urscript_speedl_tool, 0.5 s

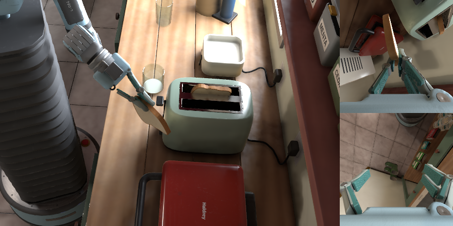R -541 793 305, 0 100 0, 95 0 30, 120. L -29 795 611, 73 54 -42, 64 -34 68, 7. Camera 1059, 4 81 59, 100 -4 0

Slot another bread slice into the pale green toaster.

speedl(in_tool([0.000, 0.000, 0.000, 0.00, 0.00, 0.00]), a=5) # right
rq_move(0) # right
speedl(in_tool([-0.096, 0.161, 0.106, -0.23, 0.33, -0.85]), a=5) # left
rq_move(237) # left
